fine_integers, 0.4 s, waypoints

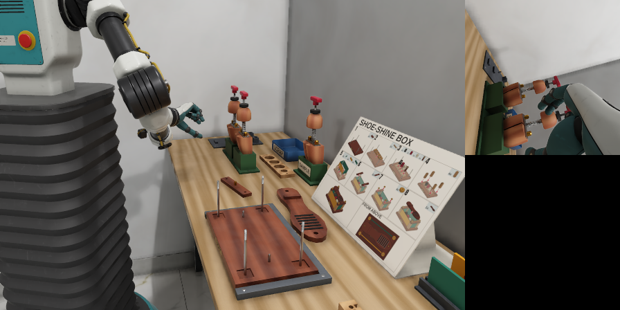R 262 -374 195, 49 -61 -62, 85 18 50, 60, tips 15 9 124, 24 84 125, 6 84 125, -10 40 66, -21 39 59. Base. Camera -978 -707 536, 93 16 -33, 17 -99 -1
26231,-37416,19472,15913,15804,-1139,6010,1470,936,12418,2404,8445,12541,619,8447,12541,-966,4035,6587,-2109,3936,5930,0,0,0

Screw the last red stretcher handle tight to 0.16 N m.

26510,-37504,19456,15937,15800,-1120,6026,1473,928,12418,2402,8461,12542,616,8463,12545,-968,4036,6570,-2174,3954,5913,3,23,0
